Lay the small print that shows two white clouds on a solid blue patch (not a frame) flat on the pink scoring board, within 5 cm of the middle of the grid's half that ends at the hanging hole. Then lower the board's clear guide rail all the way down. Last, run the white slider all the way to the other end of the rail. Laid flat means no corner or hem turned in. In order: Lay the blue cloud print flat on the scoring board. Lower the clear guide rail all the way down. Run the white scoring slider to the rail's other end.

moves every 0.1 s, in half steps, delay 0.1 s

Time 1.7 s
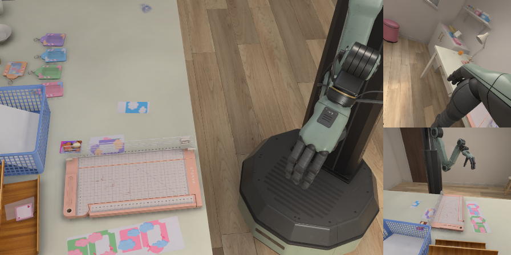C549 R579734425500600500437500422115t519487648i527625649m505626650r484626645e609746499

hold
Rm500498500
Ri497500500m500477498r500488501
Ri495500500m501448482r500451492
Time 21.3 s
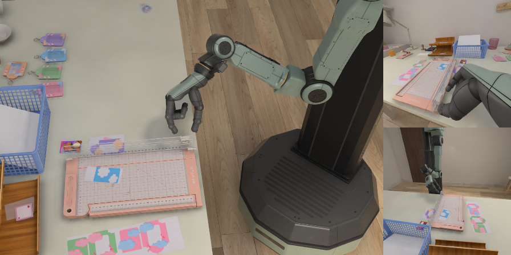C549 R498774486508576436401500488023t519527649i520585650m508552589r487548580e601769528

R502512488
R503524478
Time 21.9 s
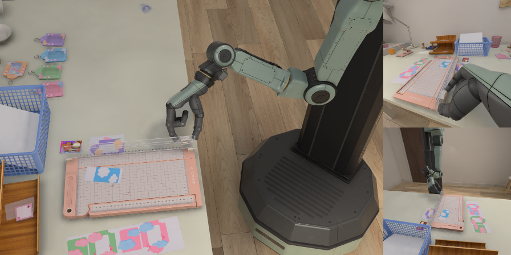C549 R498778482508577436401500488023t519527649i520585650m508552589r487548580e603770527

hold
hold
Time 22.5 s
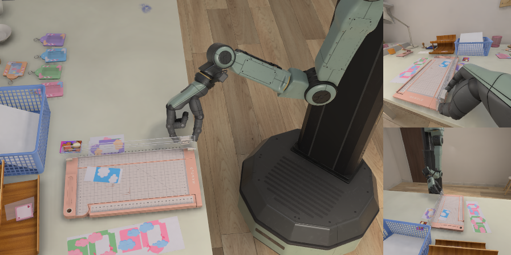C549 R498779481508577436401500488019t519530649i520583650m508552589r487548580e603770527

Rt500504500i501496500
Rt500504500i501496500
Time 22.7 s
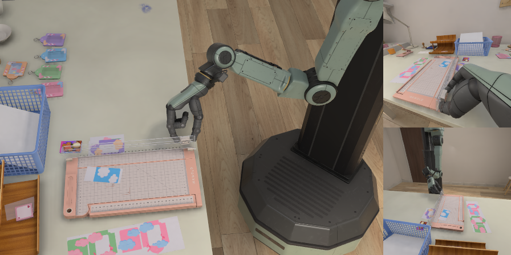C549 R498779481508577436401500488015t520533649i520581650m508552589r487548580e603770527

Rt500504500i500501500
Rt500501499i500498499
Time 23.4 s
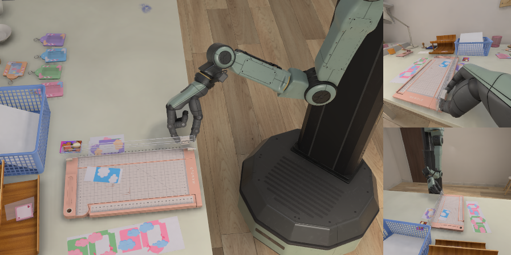C549 R498779481508577436401500488011t520535648i520579650m508552585r487548576e603770527

Rm500501497
hold
R502498498504500501500
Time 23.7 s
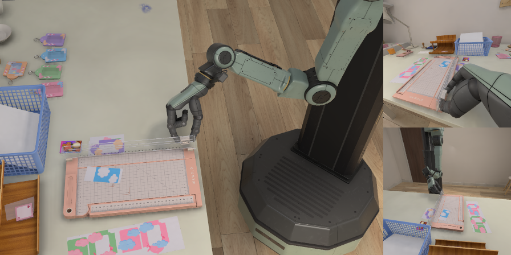C549 R498779481508577436401500488012t520535648i520579650m508553583r487549574e603770527

R503494492508500501500
R502492486514500502500
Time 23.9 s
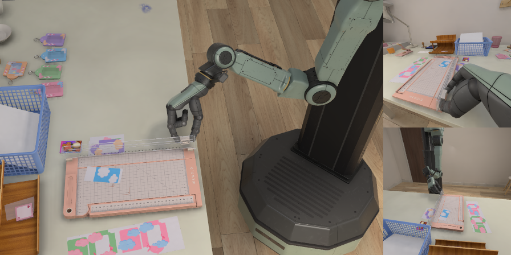C549 R499779481507578438401500488012t519536648i520579650m508553583r487549573e603770527

R503490482520500503500
R503492476526500502500
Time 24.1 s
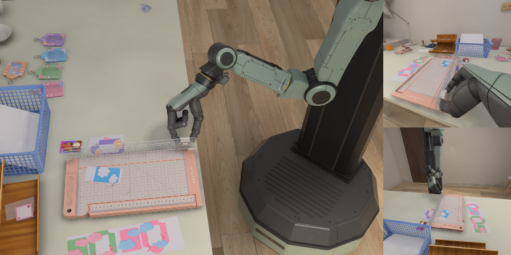C549 R499778480507582443401500488012t519536648i520579650m508553583r487549573e603770526

R504494474528498502500
R504498472528498504500
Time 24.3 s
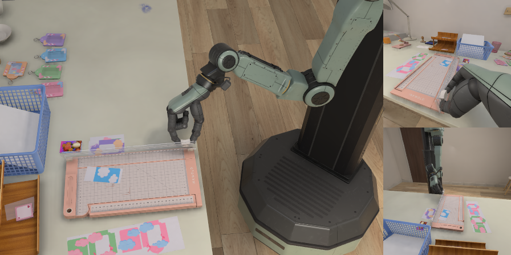C549 R499777477506587452401500488011t519536648i520579650m508553583r487549573e601769525

R504502472528500504500
R504504474528500504500
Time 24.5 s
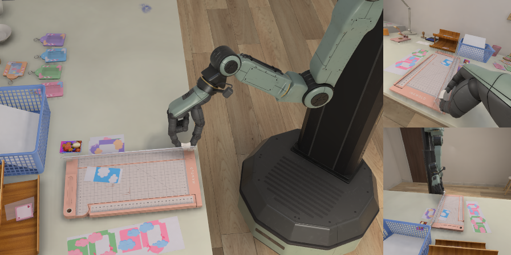C549 R499777475505592461401500488011t519536648i520579650m508553583r487549573e599769523

R504506474530500502500
R503508476528500502500
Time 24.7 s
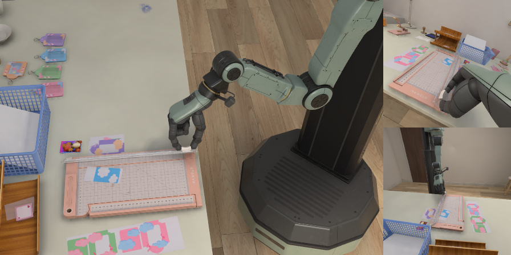C549 R500778472503596472401500488011t520536648i520579650m508553583r487549573e598769521

R503512478526500504500
R503512482526500504500
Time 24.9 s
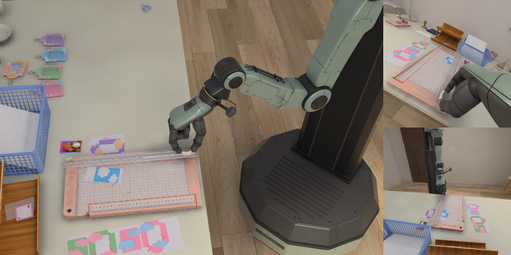C549 R500779470502598482401500488011t519536648i520579650m508553583r487549573e596768519

R502512486522500503500
R502510488518498503500
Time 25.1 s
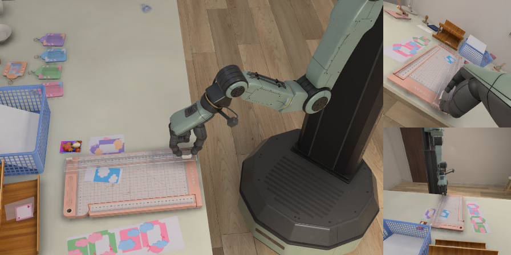C549 R500781469501600492401500488011t519536648i520579650m508553583r487549573e595768516

R501508492512498502500
R503504496506500501500
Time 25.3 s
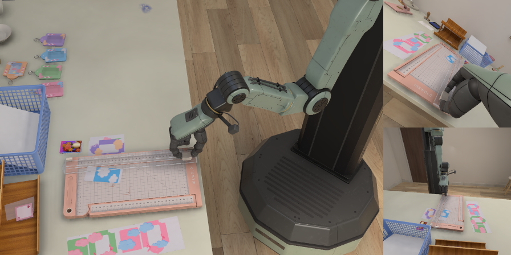C549 R500782468500600498401500488012t519535648i520579650m508553583r487549573e594767515

R502502498
hold
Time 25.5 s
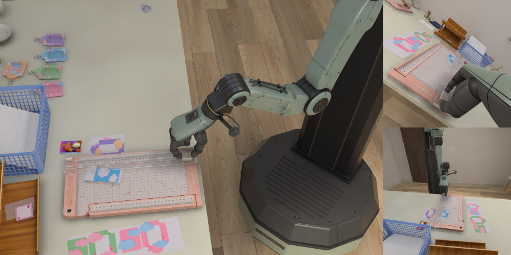C549 R500782468500600500401500488011t519536648i520579650m508553583r487549573e594767514

hold
R488502498500500502500t500501500i500498500
R474500496501500506500t501500500i500499500
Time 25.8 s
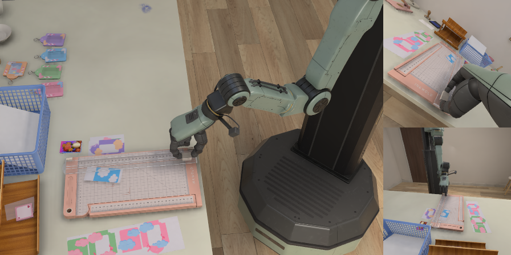C549 R500782468500600500401500488011t519536648i520579650m508553583r487549573e594767514

R454500494t500499500i500501500
R439500491499500504500i500501500
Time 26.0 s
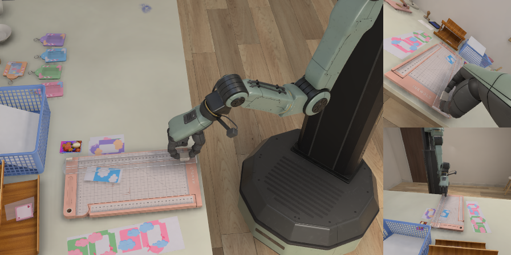C549 R498782468499600500401498488012t519535648i520579650m508553582r487549573e593767514

R422500491t500499500i500502500
R413500490499500504500
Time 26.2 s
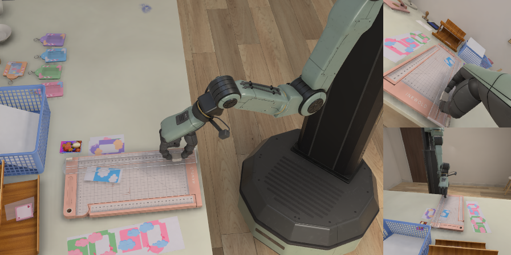C549 R491782466497600500401497488014t519534648i520580650m508553582r487549573e589765512

R407500489499500506500t500499500i499502500
R407500489499500506500
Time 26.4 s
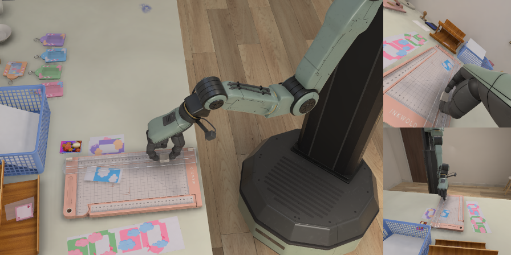C549 R483782466496600500401496488015t519533648i520581650m508553582r487549573e582763509

R405500489499500508500
R405500489i500501500
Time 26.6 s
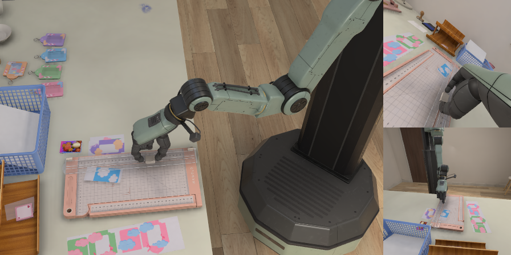C549 R470782464495600500401495488017t519532648i520582650m508553582r487549573e574759507

R406500491499500506500
R404500490499500508500t501501499
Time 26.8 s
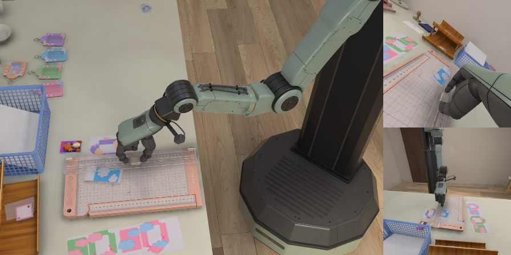C549 R460782463493600500401493488017t519531648i520582650m508553582r487549573e567755505

R405500489
R407500489497500506500
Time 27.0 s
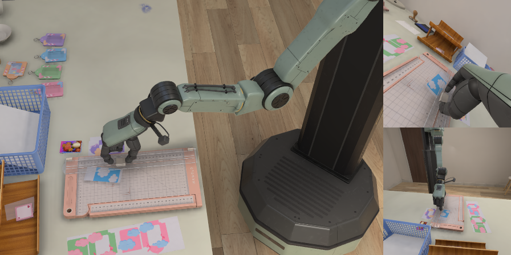C549 R449782461491600500401491488018t519531648i520583650m508553582r487549573e560749503

R415500490497500508500
R422500491
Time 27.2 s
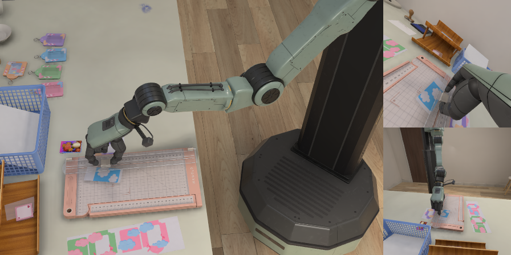C549 R438782460491600499401491487017t519531648i520583650m508553582r487549573e552742501

R432500492499502506500
R441500492499502506500t501502500
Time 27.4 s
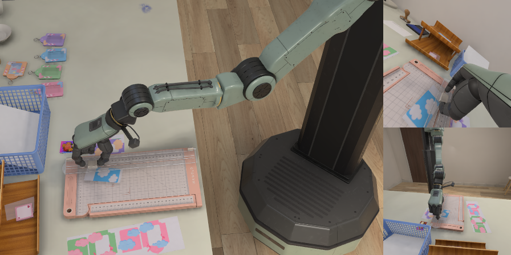C549 R430782459489599499401489487018t519531648i520583650m508553582r487549573e545735499

R452500493
R466500495499500504500
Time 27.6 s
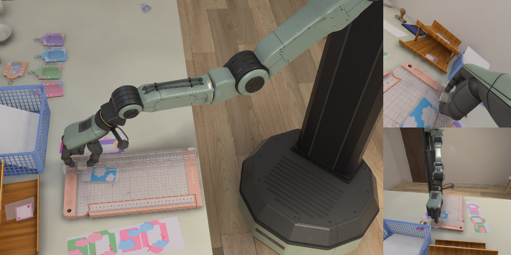C549 R423782458488599499401488488018t519531648i520583650m508553582r487549573e540728498

R480500497t500501501
R490500499
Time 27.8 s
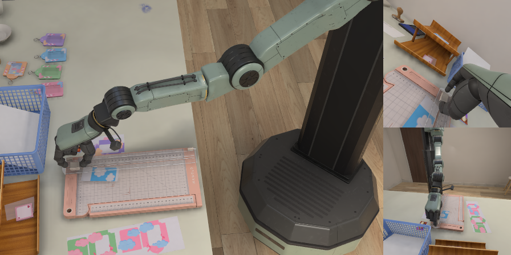C549 R419782458487599498402487488017t520532648i520583650m508553582r487549573e536723497

Rt500503500
Rt500505499
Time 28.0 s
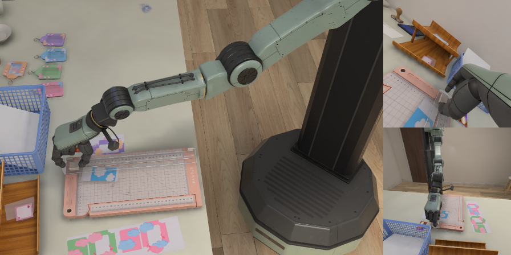C549 R418781458487599498402487488019t520529648i520583650m508553582r487549573e535721497

R498504500t500507499
hold
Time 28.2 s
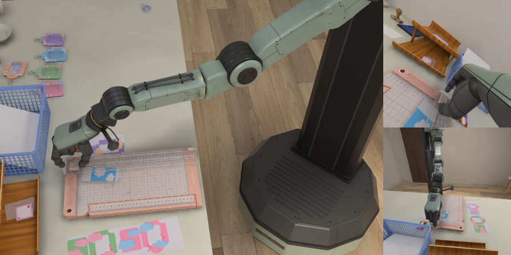C549 R418781457486599498402486488021t519528649i520583650m508553582r487549573e535721497

Rt500508499
R500500500t500504499i500503500m500500502r500500501
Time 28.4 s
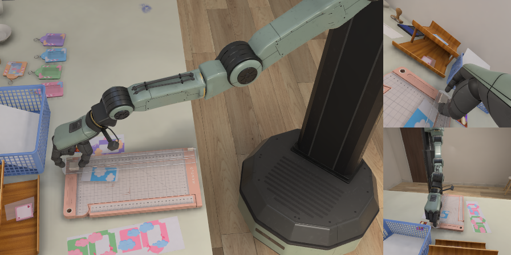C549 R418781457486599498402486488020t519528649i520583650m508553582r487549573e535721497

R504494501t500500499i499506500m500500503r500499504
R510478501t500498499r500499505
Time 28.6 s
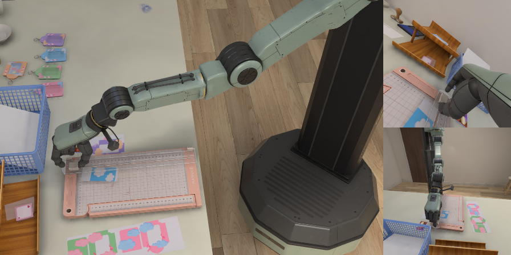C549 R418781458486599498402486488020t519530649i520584650m508553583r487549574e535721497

R516456502t500496500m500500503
R523446509t500495501m500500503r500500503
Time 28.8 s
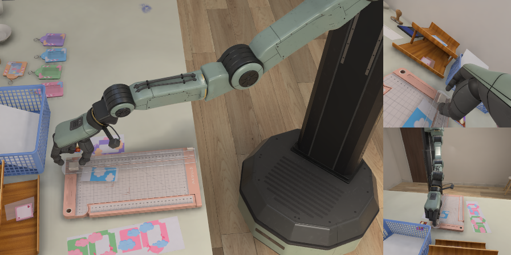C549 R419778458486599498402486488023t519529648i519588650m508553585r487548578e536723497

R529442522
R534444533t500497500m500500502
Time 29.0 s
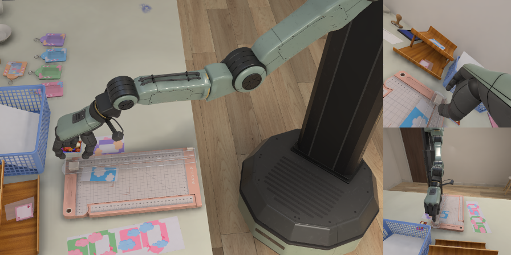C549 R422771459486599498402486488026t519526649i519589650m508553587r487548579e539727498

R540446544m500500502
R545448555
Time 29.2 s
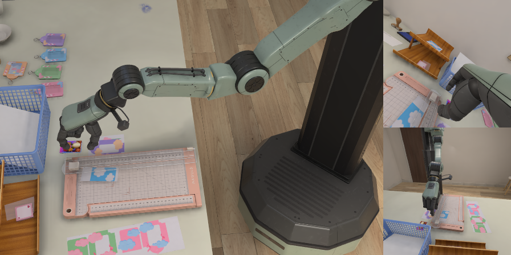C549 R426765463485599498402485488028t519524649i519589650m508553588r487548580e541731500

R541454554
R532466543
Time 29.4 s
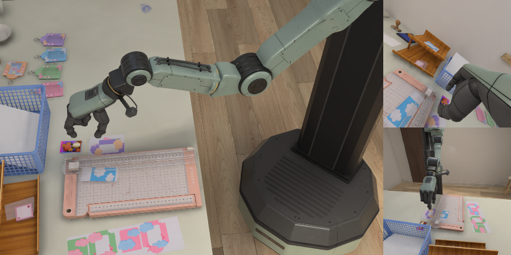C549 R429761468485599498402485488028t519524648i519589650m508552589r487548580e544736503

R520480527
R508492513
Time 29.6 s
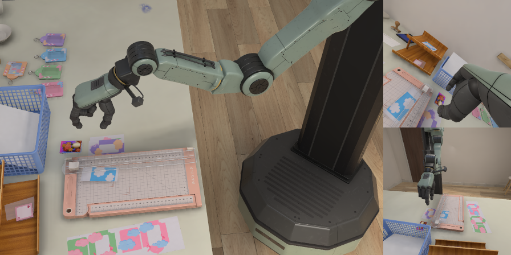C549 R434756474485599498402485488028t519523648i519589650m508552589r487548580e546739506

hold
hold
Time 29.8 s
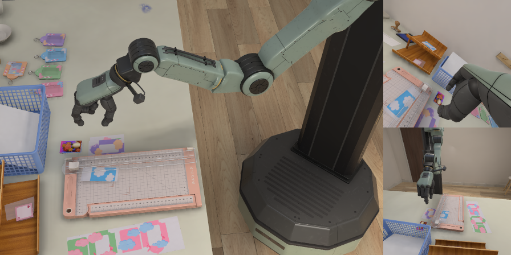C549 R434755475486599498402485488028t519523648i519589650m508552589r487548580e546739506

hold
R502500500
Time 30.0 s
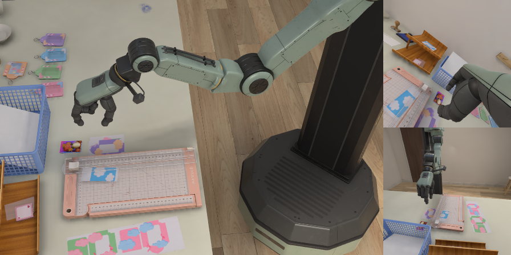C549 R434755475486599498402486488028t519523648i519589650m508552589r487548580e546739506

hold
hold
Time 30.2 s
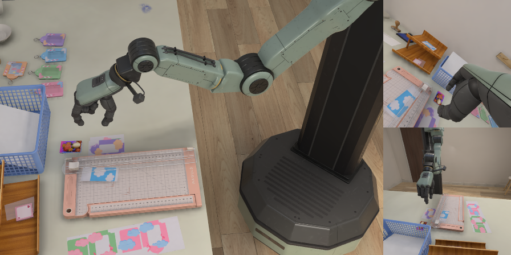C549 R434755475486599498402486488028t519523648i519589650m508552589r487548580e546739506

hold
hold
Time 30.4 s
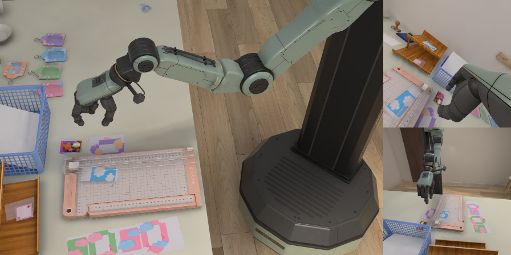C549 R434755475486599498402486488028t519523648i519589650m508552589r487548580e546739506

hold
hold
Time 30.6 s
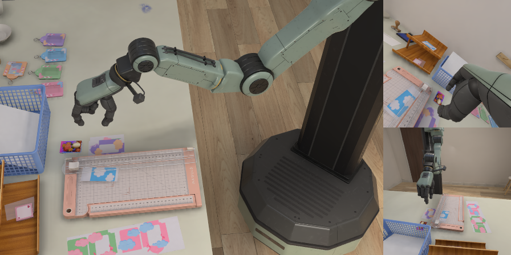C549 R434756475486599498402486488028t519523648i519589650m508552589r487548580e546739506

done
